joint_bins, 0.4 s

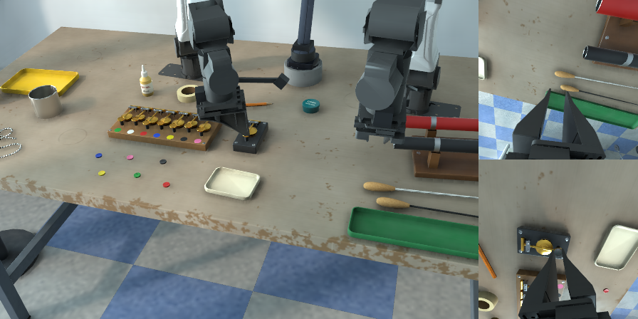R joints 38 24 93 62 87 101, 335 -22 51, -1 6 -100, 89 45 2, 14. L joints 3 21 78 80 87 13, 385 264 126, 0 -5 -100, -16 99 -5, 27. Camera 1178 378 690, -71 -35 -61, -40 92 -7

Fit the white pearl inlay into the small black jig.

133 128 128 125 127 128 98 128 128 128 128 128 128 92
